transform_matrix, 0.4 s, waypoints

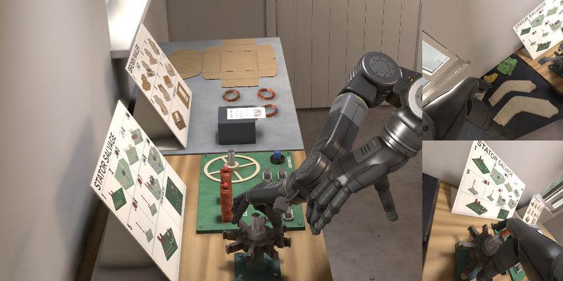R 652 -61 107, 16 -13 -98, 76 -62 20, 96, tips 15 -12 123, 24 102 126, 6 106 125, -10 40 66, -22 39 60. L 528 284 359, -1 0 -100, -100 0 1, 96, tips 15 12 123, 21 -106 124, 4 -106 125, -13 -107 122, -28 -104 102. Base. Camera 723 1145 939, 1 -89 -45, -100 1 -5
right matrix: 0.633 0.758 0.156 0.652 0.774 -0.620 -0.130 -0.061 -0.002 0.203 -0.979 0.107; gripper: 0.096; thumb: 0.015 -0.012 0.123; index: 0.024 0.102 0.126; middle: 0.006 0.106 0.125; ring: -0.010 0.040 0.066; little: -0.022 0.039 0.060
left matrix: 0.001 -1.000 -0.006 0.528 -1.000 -0.001 0.000 0.284 0.000 0.006 -1.000 0.359; gripper: 0.096; thumb: 0.015 0.012 0.123; index: 0.021 -0.106 0.124; middle: 0.004 -0.106 0.125; ring: -0.013 -0.107 0.122; little: -0.028 -0.104 0.102
base: 0.000 0.000 0.000

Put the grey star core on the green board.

right matrix: 0.634 0.757 0.158 0.652 0.773 -0.621 -0.130 -0.062 0.000 0.205 -0.979 0.079; gripper: 0.077; thumb: 0.015 0.004 0.124; index: 0.024 0.093 0.125; middle: 0.006 0.094 0.125; ring: -0.010 0.041 0.065; little: -0.021 0.039 0.060
left matrix: 0.001 -1.000 -0.005 0.527 -1.000 -0.001 0.000 0.283 0.000 0.005 -1.000 0.360
